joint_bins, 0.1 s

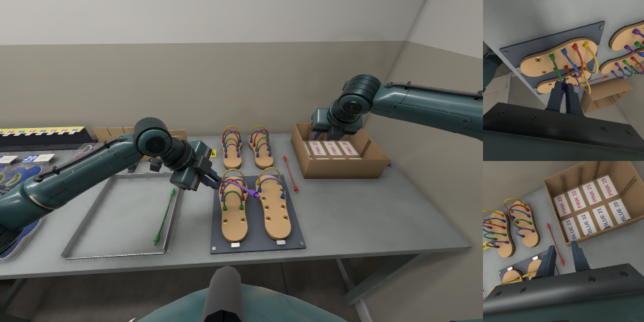R joints 98 54 -99 101 66 -69 -116, 581 -288 216, 54 -9 -84, -20 -98 -2, 30. L joints 62 36 -63 108 75 -73 -51, 464 40 159, 17 -50 -85, 87 -32 37, 10. Torso joints 444. Base. Camera 113 -6 540, 75 -5 -66, -7 -100 0

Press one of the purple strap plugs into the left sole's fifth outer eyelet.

128 128 128 128 128 128 128 69 112 135 134 135 127 145 150 0 128 128 128 128
